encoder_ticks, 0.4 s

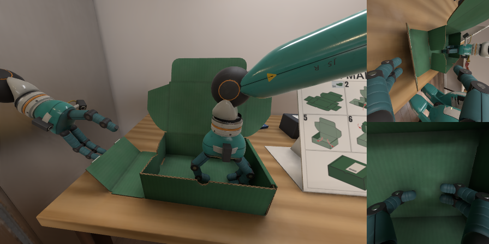R joints 90 32 -94 86 -94 67 -17, 454 -41 2, 0 0 -100, 1 -100 0, 42, tips 0 -30 129, 12 29 130, -12 29 130. L joints 30 61 -20 89 -65 71 -86, 458 255 94, 10 -80 -59, -14 -60 79, 106, tips 0 62 146, 12 -61 147, -12 -61 146. Torso joints 480. Base. Head 8 23. Camera 198 13 271, 91 13 -39, 14 -99 0
3067,2417,975,3031,984,2808,1855,42,0,-30,129,12,29,130,-12,29,130,2394,2746,1816,3059,1305,2858,1069,106,0,62,146,12,-61,147,-12,-61,146,480,0,0,2048,2139,2309

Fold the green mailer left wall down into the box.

3055,2415,971,3023,978,2795,1847,52,0,-33,131,12,31,134,-12,39,135,2390,2674,1808,3005,1327,2857,1003,106,0,62,146,12,-61,147,-12,-61,146,479,0,0,2048,2137,2309
